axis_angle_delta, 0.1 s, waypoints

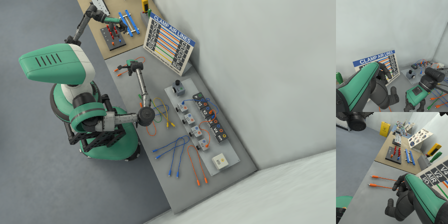R 364 137 104, -25 4 -97, 20 98 -1, 13, tips 17 27 106, 17 67 108, 7 44 74, -10 40 66, -21 39 59. L 404 255 324, 8 -70 -71, -97 9 -21, 13, tips 17 -27 107, 18 -66 108, 6 -43 75, -10 -40 66, -22 -39 60. Base. Camera 253 -731 1425, 16 33 -93, 90 -43 0

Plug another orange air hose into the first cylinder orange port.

right position: -5.2 4.2 -3.5; rotation: 0.21 0.94 0.28 12.3; gripper: 1.3; thumb: 0.0 0.0 0.0; index: 0.0 0.1 0.0; middle: 0.0 0.0 0.0; ring: 0.0 0.0 0.0; little: 0.0 0.0 -0.1
left position: 0.0 0.0 0.0; rotation: 0.62 0.53 0.58 0.9; gripper: 1.3; thumb: 0.0 0.0 0.0; index: 0.0 0.0 0.0; middle: -0.1 0.0 0.0; ring: 0.0 0.1 -0.1; little: 0.0 0.0 -0.1
base: 0.0 0.0 0.0
